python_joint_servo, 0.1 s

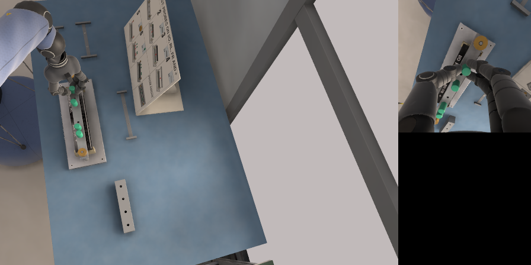R joints 122 39 -120 135 -67 11 139, 549 -173 965, -1 0 -100, 73 68 -1, 7, tips 0 -16 176, 15 13 178, -15 14 178. Torso joints 650. Base. Camera 876 -682 2002, 13 36 -93, 99 6 16
arm.servo_j([2.127, 0.677, -2.093, 2.351, -1.172, 0.200, 2.421])
arm.gripper.move(0.007)
arm.move_thumb(0.000, -0.016, 0.176)
arm.move_index(0.015, 0.013, 0.178)
arm.move_middle(-0.015, 0.014, 0.178)
torso.move(0.650)
base.move(0.000, 0.000, 0.000)

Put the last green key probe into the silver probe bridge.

arm.move_thumb(0.000, -0.017, 0.176)
